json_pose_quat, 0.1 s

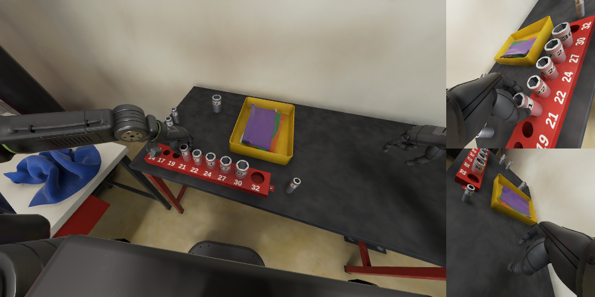R 418 -419 178, 10 -10 -99, 70 71 0, 25, tips 12 13 105, 13 66 105, 5 37 62, -8 34 56, -18 33 50. L 424 192 85, 0 -1 -100, -77 64 -1, 22, tips 13 -23 104, 20 -58 105, 5 -58 105, -9 -36 47, -18 -35 43. Base. Head 8 52. Camera 127 10 502, 61 9 -79, 14 -99 0
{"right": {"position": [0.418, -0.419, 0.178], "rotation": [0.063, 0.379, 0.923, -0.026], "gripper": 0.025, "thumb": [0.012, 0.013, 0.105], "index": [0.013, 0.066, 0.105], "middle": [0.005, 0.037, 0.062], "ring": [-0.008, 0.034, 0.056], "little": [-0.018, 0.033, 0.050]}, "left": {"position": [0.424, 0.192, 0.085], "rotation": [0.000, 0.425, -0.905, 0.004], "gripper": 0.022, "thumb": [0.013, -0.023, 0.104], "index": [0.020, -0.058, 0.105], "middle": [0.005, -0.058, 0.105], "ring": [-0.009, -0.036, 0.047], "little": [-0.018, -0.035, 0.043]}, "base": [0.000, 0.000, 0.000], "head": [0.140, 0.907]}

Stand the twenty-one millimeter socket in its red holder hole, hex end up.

{"right": {"position": [0.418, -0.420, 0.178], "thumb": [0.012, 0.014, 0.105], "index": [0.013, 0.065, 0.105], "ring": [-0.008, 0.034, 0.055]}, "left": {"position": [0.424, 0.191, 0.079], "rotation": [0.000, 0.425, -0.905, 0.005], "gripper": 0.007, "thumb": [0.015, -0.045, 0.096], "index": [0.018, -0.045, 0.101], "middle": [0.005, -0.048, 0.101]}, "head": [0.141, 0.907]}
